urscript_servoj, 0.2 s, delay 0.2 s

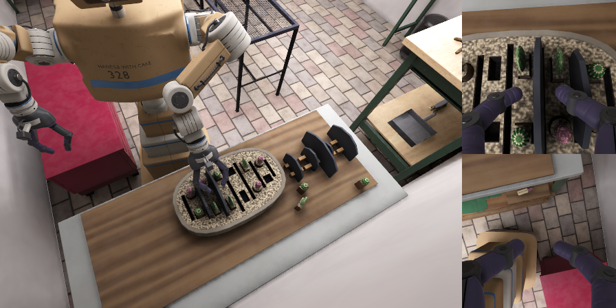R joints 150 35 -118 123 -70 29 -96, 367 -249 222, 24 0 -97, 0 -100 0, 31, tips 0 -24 146, 0 24 147. L joints 125 7 -125 88 -65 -1 -87, 557 196 145, 53 19 -82, 27 -96 -4, 35, tips 0 26 146, 0 -26 146. Torso joints 457. Base. Camera 820 168 872, -44 12 -89, 22 98 3
servoj([2.6183, 0.6031, -2.0567, 2.1420, -1.2211, 0.5058, -1.6684]) # right
rq_move(193) # right
set_thumb([0.000, -0.024, 0.146]) # right
set_index([0.000, 0.024, 0.147]) # right
servoj([2.1768, 0.1251, -2.1892, 1.5308, -1.1397, -0.0108, -1.5205]) # left
rq_move(184) # left
set_thumb([0.000, 0.026, 0.146]) # left
set_index([0.000, -0.026, 0.146]) # left
set_torso([0.457])
set_base([0.000, 0.000, 0.0000])

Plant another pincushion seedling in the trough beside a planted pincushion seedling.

servoj([2.6189, 0.6033, -2.0563, 2.1429, -1.2212, 0.5060, -1.6677]) # right
rq_move(192) # right
set_thumb([0.000, -0.023, 0.146]) # right
servoj([2.2190, 0.1360, -2.1745, 1.5237, -1.1613, 0.0306, -1.5462]) # left
rq_move(183) # left
set_index([0.000, -0.026, 0.147]) # left
set_base([0.000, 0.000, 0.0002])
